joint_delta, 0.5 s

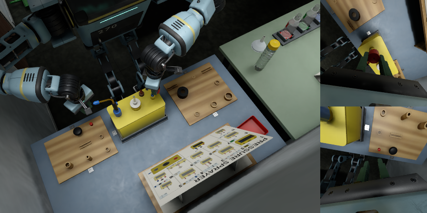R joints 134 69 -110 131 92 -82 38, 378 -296 190, -2 2 -100, 39 -92 -2, 25. L joints 140 10 -104 89 113 -81 121, 484 -8 283, 0 -1 -100, 73 -68 0, 31. Torso joints 396. Base. Camera 895 -215 1141, -35 20 -92, 49 87 0

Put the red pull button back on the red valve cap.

R387505395445343646514513 L502500501501501498500492 T499
